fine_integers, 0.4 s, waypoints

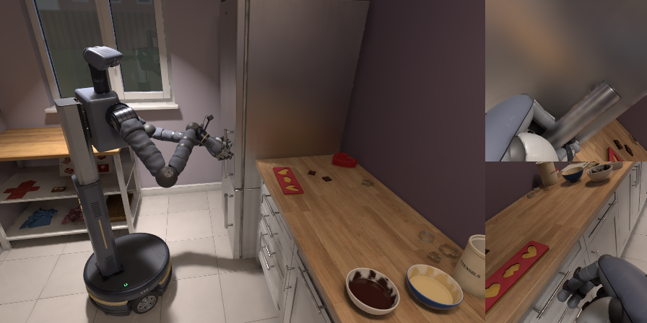R 498 -448 145, 76 -11 -64, -21 -97 -9, 64, tips 16 -12 123, 21 68 125, 4 68 125, -12 50 119, -25 51 105. L 656 -247 82, 23 -96 -14, -97 -23 0, 0, tips 15 -48 121, 22 -50 125, 5 -44 122, -11 -41 119, -27 -53 109. Base. Camera -293 -1495 764, 58 68 -45, 77 -64 2
49831,-44823,14498,28150,-3565,13244,6443,1554,-1166,12307,2072,6770,12547,371,6784,12546,-1173,5005,11853,-2485,5051,10544,65629,-24705,8162,14938,-11755,13019,0,1492,-4814,12090,2215,-4980,12547,486,-4439,12219,-1090,-4105,11851,-2715,-5322,10867,0,0,0

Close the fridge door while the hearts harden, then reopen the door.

49698,-44699,14650,28278,-3475,13231,6442,1559,-1128,12353,2068,6754,12543,386,6744,12503,-1172,5052,11856,-2405,5033,10589,65444,-24345,8216,15017,-11725,13094,0,2295,-8775,9057,1689,-1904,10690,489,-3507,11659,-1088,-4098,11851,-2680,-5185,10820,-9,0,-5
